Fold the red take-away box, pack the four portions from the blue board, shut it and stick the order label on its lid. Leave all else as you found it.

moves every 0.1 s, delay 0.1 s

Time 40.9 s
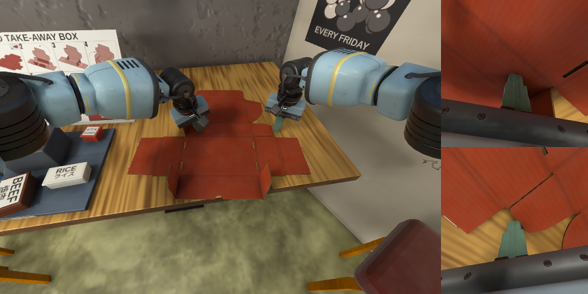C549 R551614366497600500409497542000e579538298 L480613368516595526412526460000e422540298 E500550

R494490501500500517500
R493491501500500518500
R493492501500499518500
R492492501500499518500
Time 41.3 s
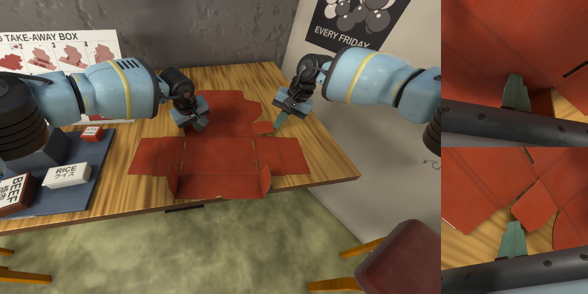C549 R549610366474597500412476542000e587539296 L480613368516595526412526460000e422540298 E500550

R491493501500500517500e511508497
R488493501500500517500e508508498
R483493501500500516500e505508498
R476490500500500508500
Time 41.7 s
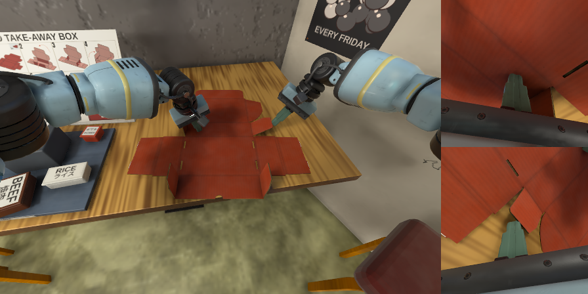C549 R545607366451587500421456542000e593543294 L480613368516595527412526460000e422540298 E500550

R469486500500500499500
R463487500
R463494500
R465504500
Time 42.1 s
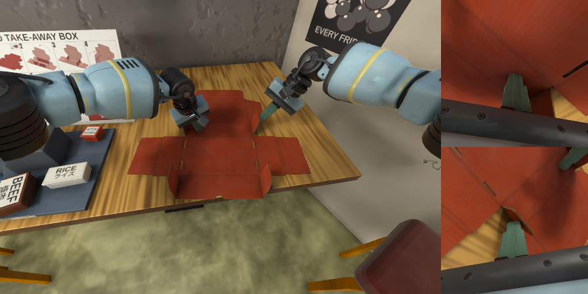C549 R532602366450587500421454542000e589541295 L481613368516595527412526460000e422540298 E500550

R466513501
R471524501
R478528501
R489520501
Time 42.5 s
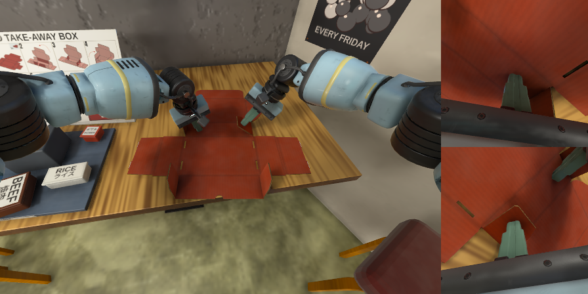C549 R519608366450586500421454542000e580544298 L481613368516595527412526460000e422540298 E500550

R498505501
R508488501
R516478501
R525477501
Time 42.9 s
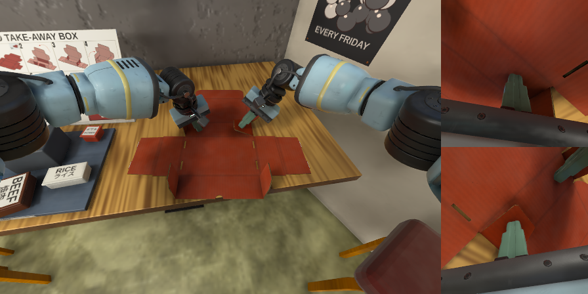C549 R519608366450586500422454542000e578545298 L481613368516595526412526460000e422540298 E500550

R530483501e519488497 L502507498499500500540
R534492501e519491495 L508493490499500500540e498488499
R533499498 L514480479499499500540
R523499484499502499500 L516480472501491498540
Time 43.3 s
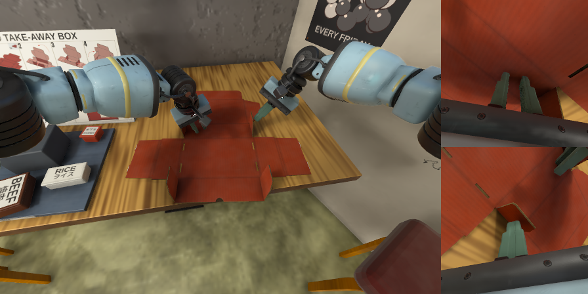C549 R532602366450586500422454542000e587540295 L483610364516595526412526459027e422538297 E500550

R510497469498504498500 L516489470502483496531
R501499470494511496500 L518496464501478495500
R495503479489520495500 L521497459501476495500
R490507485487525494500 L523498456501476494500
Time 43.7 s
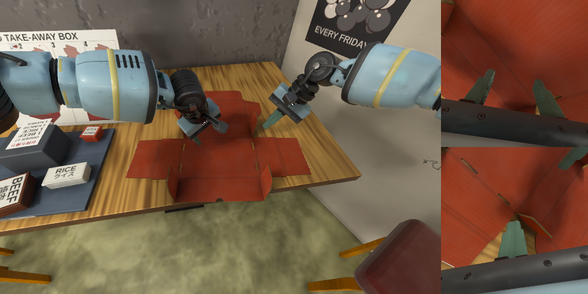C549 R536602355453589501426461554000e600536290 L491606350514594532427531439065e420529297 E500550

R488509486487526493500 L523498454501476494500e515486500
R485509490487526493500 L523498455502475494500e518486500
R483509494488527494500e480487507 L524498455502475495500
R481511497489527494500e476487508 L523499455501476495500
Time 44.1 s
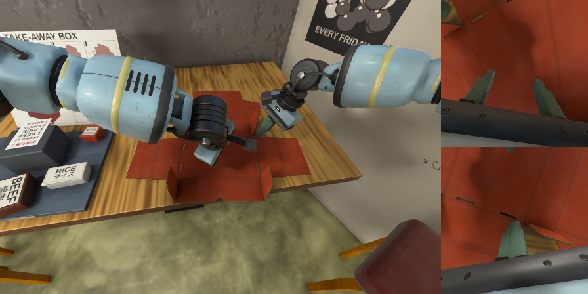C549 R531605350463593500450480585000e596530291 L501604330509592538456538419065e425522296 E500550

R479511498490527494500 L524497455501476494500
R477512499490528495500 L523497455501475494500
R478512500491527495500 L522498456501476495500
R485512500494518496500 L516499470501484496500
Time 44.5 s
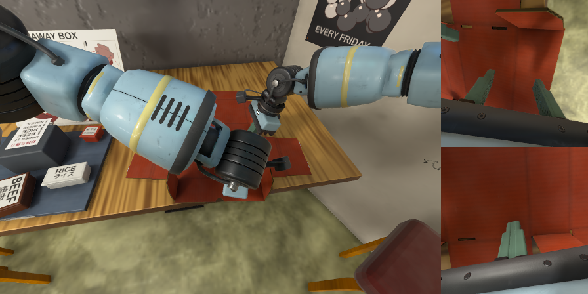C549 R522610350472596500488496599000e585526295 L511603311502591542490542410065e438521297 E500550

R494512500
R499513500
R500512500500500500500
R501511500 L500500500
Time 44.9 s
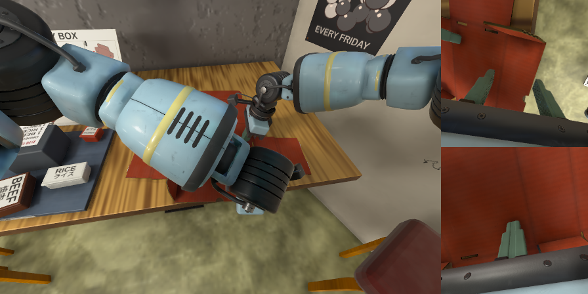C549 R519614350474597500499500600000e579528297 L514603305500591542500542409065e445522297 E500550

hold
hold
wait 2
L500519501500498500500
L501534502
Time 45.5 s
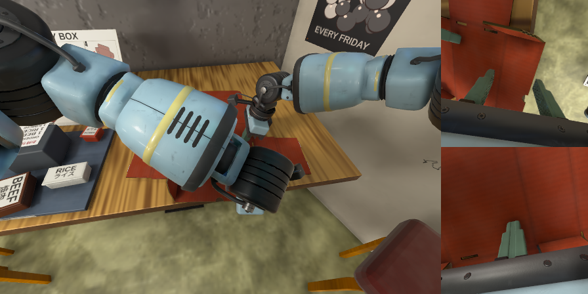C549 R519614350474597500499500600000e579528297 L514603305500591542500542409065e445522297 E500550

L501529506500499500500
L500513510
R501511500500500500500 L500498510503500500500e502495499
L500489508505500500500
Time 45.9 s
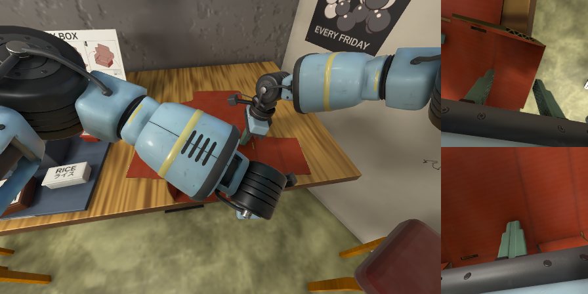C549 R519614350474597500499500600000e579528297 L514613307499591542502542409065e447529298 E500550

L500485507505500500500
L500484509
R500511499 L500483511501501498500
L501483513500502494500
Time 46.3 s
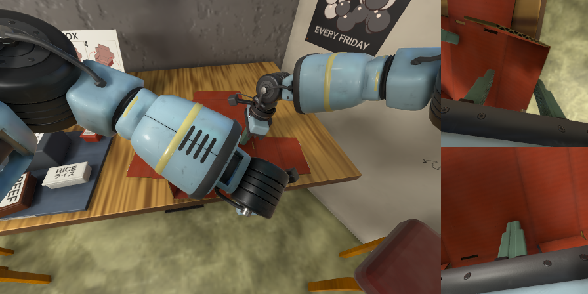C549 R519614351474597501500499600000e579528297 L514608309499588547502547412066e447525297 E500550

L502485516498505489500
L503489518495507485487
L504493517492508482500
L505498516490508480477
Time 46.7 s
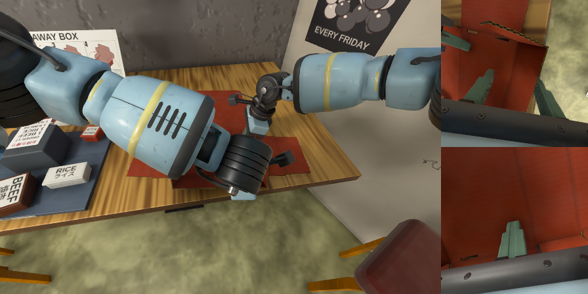C549 R519614351474597502500498600000e579528297 L515602313515589542502542409065e435524298 E500550

L506502515486507479500
L507504514481506479487
L509505512478504479500
L509506510478502479471
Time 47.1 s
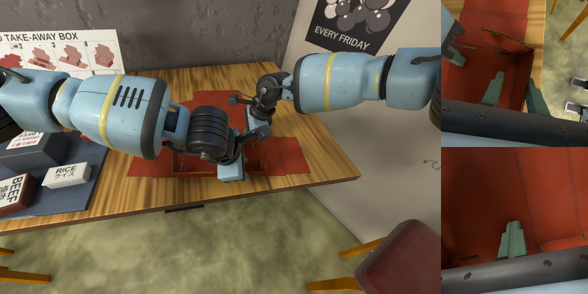C549 R519614351474597502500498600000e579528297 L517602318545587520502521402030e419534297 E500550

L506503503486501486500
L502502496e494507498
L502501497e499498500
L501501497499500499500e499500500
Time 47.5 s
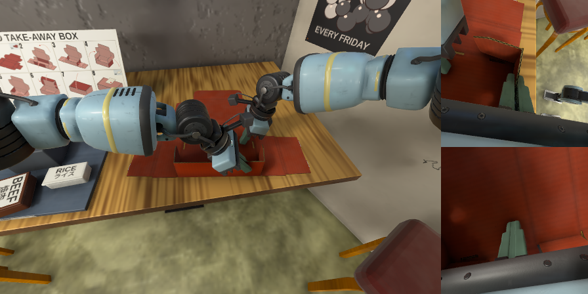C549 R519614351474597502500498600000e579528297 L519603319561579502503501400003e414544296 E500550

L501503498e500503500
R500509496 L501505499
R500499496
R500488497498499499540
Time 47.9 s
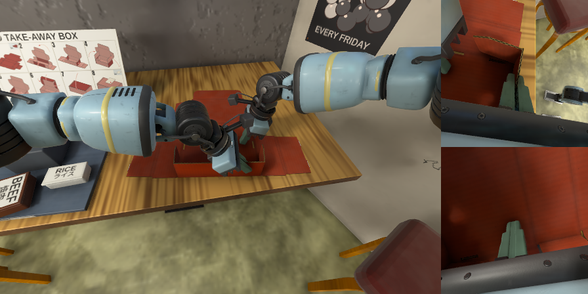C549 R519614351474597502500498600000e579528297 L519603319561579503503501400003e414543296 E500550

R499484507501500497540
R498488514504500494540
R497493517504500492540e482499503
R497494518504500491540e480501502
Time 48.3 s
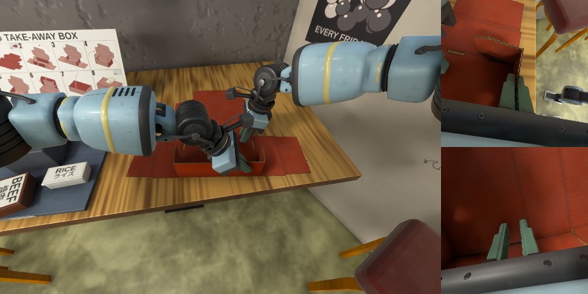C549 R519609353479598503500497600026e576525297 L519603319561579503503501400003e414543296 E500550

R498495517505500491540e478500503
R498495517505500491540e479502503
R498493518505500491528e481505502 Le499504499
R500495516504500492500
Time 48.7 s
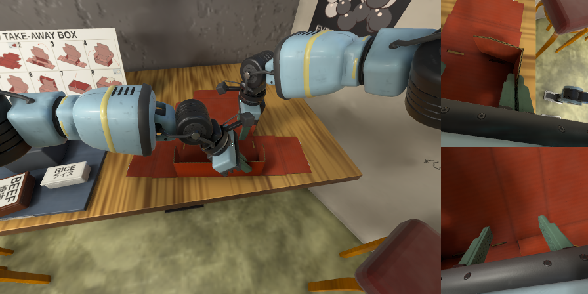C549 R518606360492599510498490599084e567525298 L519603319561579503503501400003e414543296 E500550

R511500510503500495500
R524503505
R531504502
R529504501
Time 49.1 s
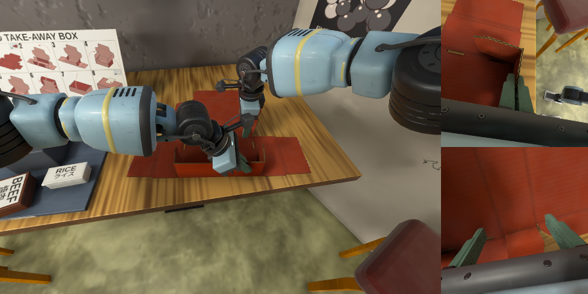C549 R522605365500599514498486599097e566527298 L519603319561579503503501400003e414543296 E500550

R518503501
hold
hold
hold
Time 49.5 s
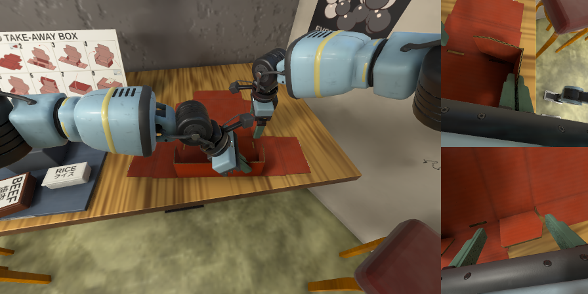C549 R530606365500599514498486599097e572526298 L519603319561579503503501400003e414543296 E500550

R500503501
R500505501500500500486
R500504500
R500501499
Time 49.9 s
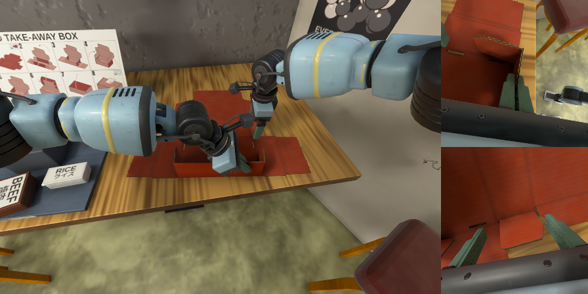C549 R530607365500599514497486599096e572527298 L519603319561579503503501400003e414543296 E500550

R500500497
R500499495499500500500
R500495492498500500500
R500489489496500500500
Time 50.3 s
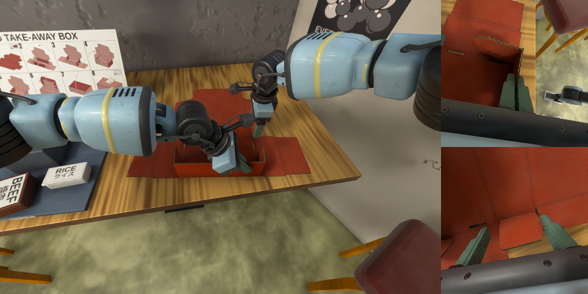C549 R530607364500599515498485599084e573526297 L519603319561579502503501400003e414543296 E500550

R500487487495499500500
R500488485495499500500
R500490482495500500500 L500506501
R500491481495500500500
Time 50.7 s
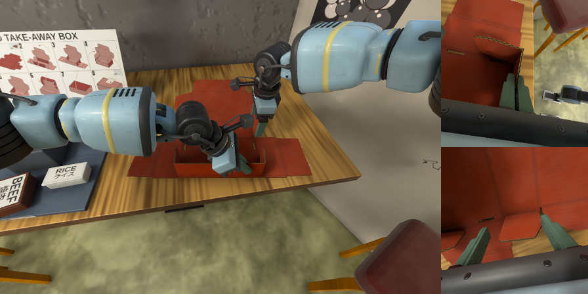C549 R530602360500599510497490599084e575522296 L520603318562579501502500400003e414544296 E500550

R500494479494500500500
R500496478494500500500
R500499478493500500500e504492497
R501500478493500499500
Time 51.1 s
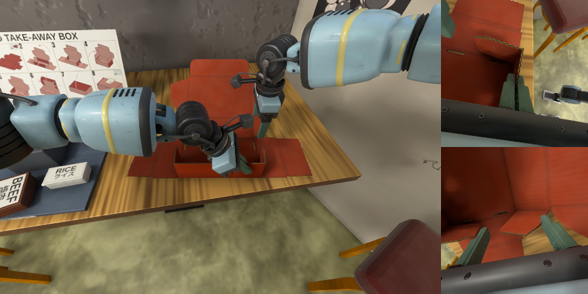C549 R530597353500600506498494600084e579518295 L520603318562579501502500400003e414544296 E500550

R501503477493499499500
R501506477493499500500
R501509478493500500500
R501512480493500500492e508507500
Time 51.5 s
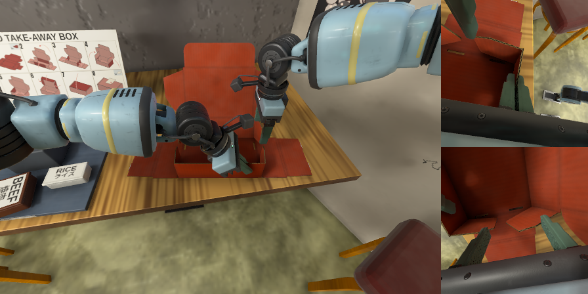C549 R531596346500600500497500600084e581514293 L520604318562579501502500400003e414544296 E500550

R501515487497500500500e510510500
R501516494502500500500e509508500
R501516498e506510501
R501517499e503513503
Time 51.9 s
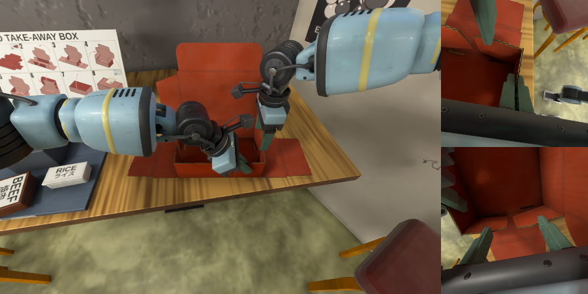C549 R531597340500600502497498600075e585515293 L520603319562579502502501400003e414544296 E500550

Re501514504
hold
hold
hold
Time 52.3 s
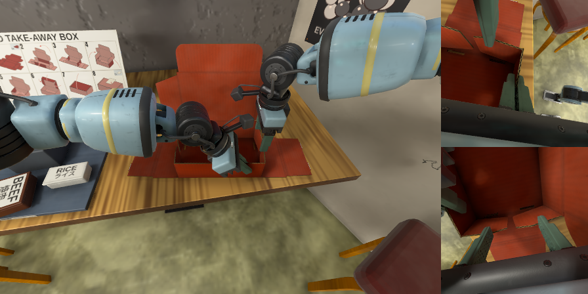C549 R531597340500600503498497600075e587516293 L520603319562579502502501400003e414544297 E500550

L500506503499499500522
R502516501495500500500 L498503502
L487485501
R501516500495500500500 L473465500
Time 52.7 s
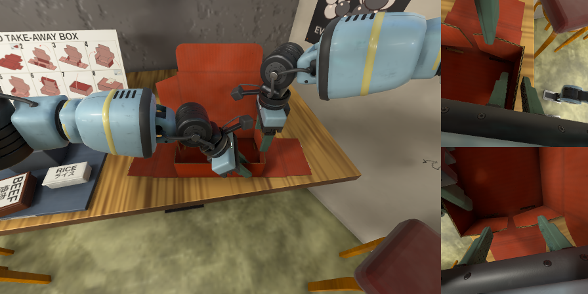C549 R531597340500600502498498600075e586516293 L519603318561579501502500400025e414544296 E500550

L464460500
L459467500500502501500
L456480501504510506500e471486485
R502516500496499500500 L454492503508518511500e480486488
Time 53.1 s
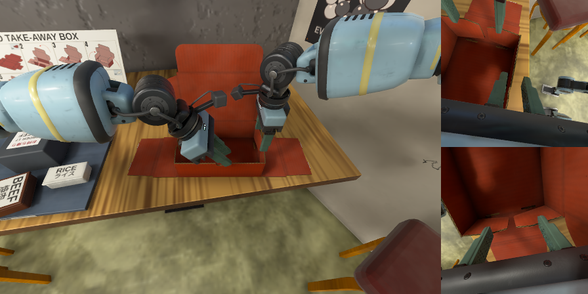C549 R531597340500600501498499600075e586517293 L502588318560580501500502400025e399537291 E500550

L449499504509522514500
L444501505510523514500
L441502505510523514500
L441502505510523514500e477494482
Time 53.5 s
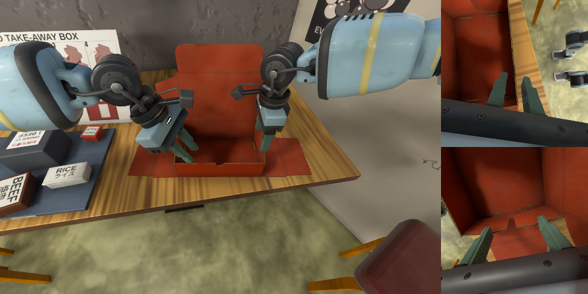C549 R531597340500600501497499600075e586517293 L480586319544590498467514407025e389533285 E500550

L443504507509523514500e480494483
L444508511508523514475e485495486
L448515518506521513500
L451522524503518511500
